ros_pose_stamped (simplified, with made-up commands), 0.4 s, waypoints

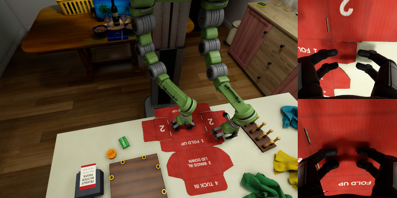R 515 -13 1, 1 2 -100, -1 100 2, 43, tips 19 -30 130, 18 30 131, -18 30 131, -18 -29 130. L 616 197 23, 1 -17 -99, -2 99 -17, 44, tips 18 30 131, 18 -30 130, -18 -30 130, -18 30 131. Base. Camera 968 -259 929, -61 5 -79, 12 99 -3
right_pose: {position: {x: 0.5147, y: -0.0128, z: 0.0006}, orientation: {x: -0.006, y: 1.000, z: 0.010, w: 0.006}}
right_gripper: {position: 0.0433}
right_thumb: {thumb_x: 0.0185, thumb_y: -0.0298, thumb_z: 0.1304}
right_index: {index_x: 0.0184, index_y: 0.0295, index_z: 0.1307}
right_middle: {middle_x: -0.0184, middle_y: 0.0302, middle_z: 0.1309}
right_ring: {ring_x: -0.0184, ring_y: -0.0290, ring_z: 0.1303}
left_pose: {position: {x: 0.6156, y: 0.1974, z: 0.0233}, orientation: {x: -0.009, y: 0.996, z: -0.086, w: 0.002}}
left_gripper: {position: 0.0438}
left_thumb: {thumb_x: 0.0184, thumb_y: 0.0302, thumb_z: 0.1307}
left_index: {index_x: 0.0184, index_y: -0.0296, index_z: 0.1304}
left_middle: {middle_x: -0.0184, middle_y: -0.0296, middle_z: 0.1304}
left_ring: {ring_x: -0.0184, ring_y: 0.0297, ring_z: 0.1307}
base: {forward: 0.0000, left: 0.0000, turn_left: 0.000}

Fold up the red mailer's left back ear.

right_pose: {position: {x: 0.5123, y: -0.0139, z: -0.0189}, orientation: {x: -0.007, y: 1.000, z: 0.017, w: 0.002}}
right_gripper: {position: 0.0473}
right_thumb: {thumb_x: 0.0185, thumb_y: -0.0307, thumb_z: 0.1352}
right_index: {index_x: 0.0184, index_y: 0.0318, index_z: 0.1333}
right_middle: {middle_x: -0.0184, middle_y: 0.0304, middle_z: 0.1309}
right_ring: {ring_x: -0.0184, ring_y: -0.0351, ring_z: 0.1353}
left_pose: {position: {x: 0.6162, y: 0.1978, z: 0.0045}, orientation: {x: -0.009, y: 0.996, z: -0.086, w: 0.000}}
left_gripper: {position: 0.0441}
left_thumb: {thumb_x: 0.0184, thumb_y: 0.0309, thumb_z: 0.1306}
left_index: {index_x: 0.0184, index_y: -0.0298, index_z: 0.1305}
left_middle: {middle_x: -0.0184, middle_y: -0.0298, middle_z: 0.1305}
left_ring: {ring_x: -0.0184, ring_y: 0.0301, ring_z: 0.1309}
base: {forward: 0.0000, left: -0.0003, turn_left: 0.000}
